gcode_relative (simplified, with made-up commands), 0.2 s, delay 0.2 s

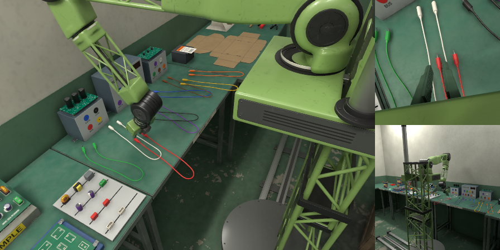R 650 96 49, 48 -12 -87, -23 -97 0, 22. Base. Camera 38 679 790, 39 -65 -65, -88 -47 -5

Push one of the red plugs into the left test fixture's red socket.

G91 G1 X5.5 Y-1.8 Z-19.1 A0.0 B0.0 C-0.3 S17.2
